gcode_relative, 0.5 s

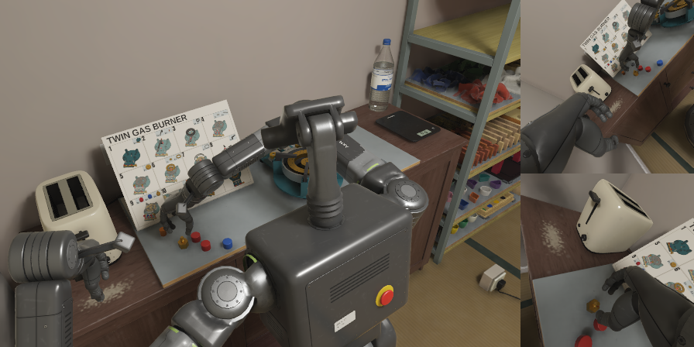R 461 179 82, 0 0 -100, 79 62 0, 38, tips 15 20 125, 24 73 126, 6 74 126, -10 40 66, -22 39 59. L 216 408 258, 0 0 -100, -97 26 0, 34, tips 15 -23 124, 23 -71 126, 6 -71 126, -10 -40 66, -22 -39 60. Base. Camera -366 374 847, 71 -40 -59, -53 -85 -5

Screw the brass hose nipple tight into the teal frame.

T1 G91 G1 X-0.1 Y0.1 Z-41.4 A-0.1 B0.0 C-0.8 S24.5
T1 M100 (thumb) -0.2 5.9 0.0
T1 M100 (index) 0.0 -7.6 0.0
T1 M100 (middle) 0.0 -8.0 0.0
T2 G91 G1 X0.4 Y0.0 Z-0.1
